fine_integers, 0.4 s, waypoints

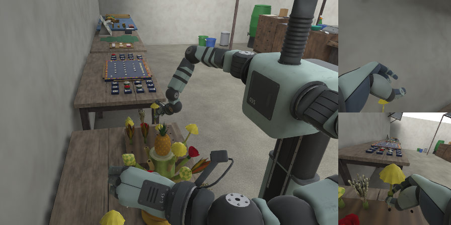R 363 -573 831, 60 -27 -76, -41 -91 0, 2, tips 13 28 104, 13 49 105, 6 37 57, -9 34 51. L 610 292 1213, 27 -82 -50, -87 2 -50, 16, tips 13 -19 104, 13 -59 105, 6 -36 62, -9 -33 55. Base. Camera 626 618 1513, -25 -85 -47, -96 26 3
36288,-57309,83110,27517,-5869,10245,182,1311,2830,10397,1338,4855,10464,555,3688,5693,-853,3389,5068,60974,29153,121348,14753,-19931,13558,1586,1277,-1931,10418,1307,-5911,10490,550,-3644,6223,-871,-3349,5546,0,0,0

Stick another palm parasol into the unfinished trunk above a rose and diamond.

39550,-50908,91504,30210,-1924,8774,9,1390,3718,10130,1432,4107,10193,560,3700,5312,-853,3492,4761,60943,29172,121363,14763,-19936,13550,1600,1289,-1910,10421,1302,-5961,10489,549,-3651,6240,-873,-3348,5485,-1,-3,2
